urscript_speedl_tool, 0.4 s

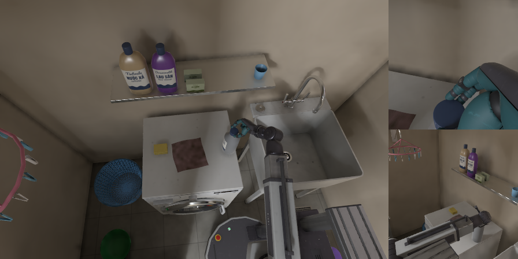R 205 1002 533, -62 79 -5, -7 0 100, 39, tips 15 19 122, 24 72 123, 6 73 123, -8 30 75, -17 31 67. Camera 1243, -1 88 48, 100 2 0

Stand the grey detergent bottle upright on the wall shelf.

speedl(in_tool([-0.014, 0.000, 0.018, -0.09, -0.01, 0.09]), a=5)
rq_move(191)
set_thumb([0.000, 0.006, -0.003])
set_index([-0.002, -0.010, -0.003])
set_middle([0.000, -0.010, -0.003])
set_ring([0.000, -0.004, -0.013])
set_little([0.002, -0.002, -0.015])
